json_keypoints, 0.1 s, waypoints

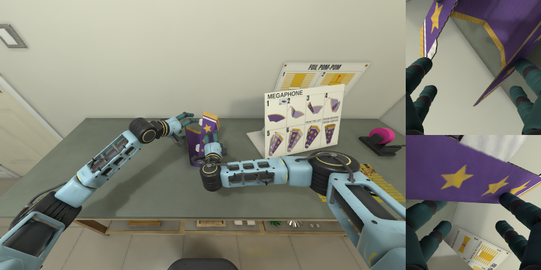R 566 -54 89, 96 -12 -25, 28 34 90, 55, tips 19 -35 131, 19 36 131, -19 35 131, -19 -35 131. L 616 71 127, 68 -56 -48, -12 57 -82, 90, tips 18 53 131, 19 -53 131, -19 -53 131, -19 53 131. Base. Head 0 43. Camera 136 0 523, 73 0 -68, 0 -100 0
{"right": {"points": [450.7, -39.5, 118.5, 555.6, -67.1, 54.9, 576.4, -41.5, 122.4], "thumb": [19.0, -35.4, 130.9], "index": [18.6, 36.0, 130.9], "middle": [-18.6, 35.0, 130.7], "ring": [-18.6, -35.1, 130.9]}, "left": {"points": [534.9, 137.4, 184.6, 609.5, 101.7, 81.9, 622.5, 39.7, 171.4], "thumb": [18.3, 53.0, 131.2], "index": [18.6, -52.8, 131.3], "middle": [-18.6, -52.8, 131.3], "ring": [-18.6, 53.2, 131.3]}, "base": [0.0, 0.0, 0.000], "head": [0.000, 0.750]}

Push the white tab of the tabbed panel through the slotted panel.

{"right": {"points": [455.7, -31.5, 126.6, 557.3, -63.5, 60.0, 581.2, -29.7, 121.6], "thumb": [19.0, -35.5, 131.0], "index": [18.6, 35.1, 130.9], "middle": [-18.6, 35.2, 130.7], "ring": [-18.6, -34.7, 130.9]}, "left": {"points": [537.4, 134.3, 189.1, 609.6, 97.2, 85.1, 622.3, 34.4, 174.0], "thumb": [18.1, 53.4, 131.9], "index": [18.6, -53.0, 131.2], "middle": [-18.6, -53.1, 131.3], "ring": [-18.6, 53.5, 131.3]}, "base": [0.1, 0.2, -0.001]}
